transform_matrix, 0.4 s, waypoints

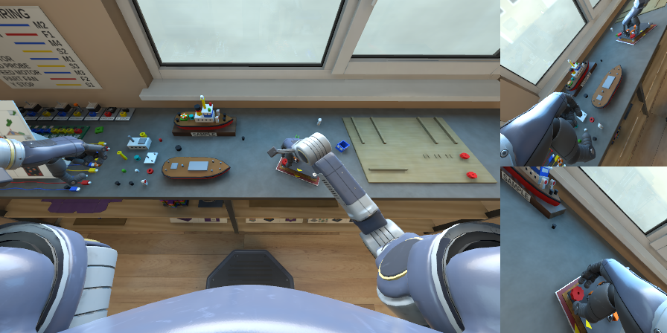R 499 -145 62, 0 -1 -100, 100 7 0, 33, tips 15 23 124, 24 71 125, 6 71 125, -10 40 61, -21 39 55. L 344 420 233, 0 -1 -100, -88 48 0, 21, tips 17 -22 107, 17 -72 108, 6 -43 74, -10 -40 66, -21 -39 60. Base. Head 0 57. Camera 101 1 633, 54 0 -84, 0 -100 0
right matrix: -0.072 0.997 -0.004 0.499 0.997 0.072 -0.008 -0.145 -0.008 -0.004 -1.000 0.062; gripper: 0.033; thumb: 0.015 0.023 0.124; index: 0.024 0.071 0.125; middle: 0.006 0.071 0.125; ring: -0.010 0.040 0.061; little: -0.021 0.039 0.055
left matrix: -0.483 -0.876 0.000 0.344 -0.876 0.483 -0.006 0.420 0.006 -0.003 -1.000 0.233; gripper: 0.021; thumb: 0.017 -0.022 0.107; index: 0.017 -0.072 0.108; middle: 0.006 -0.043 0.074; ring: -0.010 -0.040 0.066; little: -0.021 -0.039 0.060
base: 0.000 0.000 0.000
head: 0.000 1.000

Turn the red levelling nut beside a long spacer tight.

right matrix: -0.813 0.582 -0.002 0.500 0.582 0.813 0.000 -0.146 0.001 -0.001 -1.000 0.061; thumb: 0.015 0.023 0.125; index: 0.023 0.071 0.125; middle: 0.006 0.070 0.125; ring: -0.010 0.040 0.064; little: -0.021 0.039 0.058
left matrix: -0.483 -0.876 -0.001 0.344 -0.876 0.483 -0.005 0.420 0.005 -0.002 -1.000 0.232; middle: 0.006 -0.043 0.075; ring: -0.010 -0.041 0.067; little: -0.021 -0.038 0.059
